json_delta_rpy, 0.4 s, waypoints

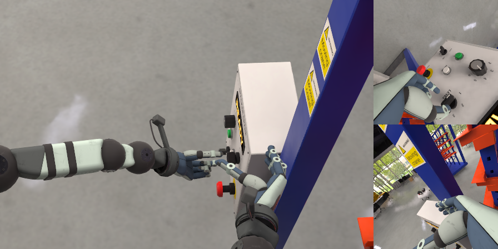R 509 -191 1359, 65 73 -20, 68 -68 -27, 81, tips 13 -10 103, 18 89 104, 3 90 105, -11 90 102. L 645 -107 1061, 50 -87 5, -9 1 100, 17, tips 13 -18 104, 13 -59 105, 5 -37 62, -8 -34 55. Camera 48 -245 2193, 49 18 -85, 37 -93 2

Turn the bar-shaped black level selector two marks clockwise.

{"right": {"position": {"x": -0.2, "y": -0.1, "z": 0.1}, "rotation": {"roll": 0.0, "pitch": -0.1, "yaw": 0.0}}, "left": {"position": {"x": 8.6, "y": -18.4, "z": 0.6}, "rotation": {"roll": -1.6, "pitch": 4.1, "yaw": 0.0}, "grip": 0.10, "thumb": {"thumb_x": -0.6, "thumb_y": -7.3, "thumb_z": 0.0}, "index": {"index_x": 0.1, "index_y": 9.2, "index_z": 0.1}, "middle": {"middle_x": 0.0, "middle_y": 0.0, "middle_z": 0.1}, "ring": {"ring_x": 0.0, "ring_y": 0.2, "ring_z": -0.3}}}
